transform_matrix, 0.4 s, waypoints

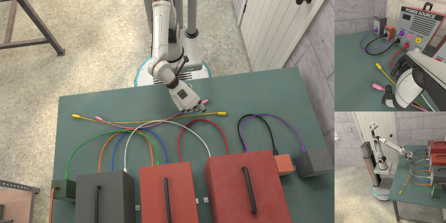R 502 92 877, -17 38 -91, 93 37 -2, 19, tips 24 38 154, 25 95 156, 9 62 105, -14 57 94, -30 56 84. Base. Camera 1034 -56 2021, -40 -1 -92, 13 99 -7
matrix: -0.328 0.929 -0.173 0.502 0.845 0.371 0.385 0.092 0.421 -0.020 -0.907 0.877; gripper: 0.019; thumb: 0.024 0.038 0.154; index: 0.025 0.095 0.156; middle: 0.009 0.062 0.105; ring: -0.014 0.057 0.094; little: -0.030 0.056 0.084
base: 0.000 0.000 0.000

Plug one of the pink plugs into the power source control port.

matrix: -0.381 0.908 -0.176 0.499 0.825 0.419 0.379 0.091 0.418 -0.001 -0.909 0.854; little: -0.031 0.056 0.084
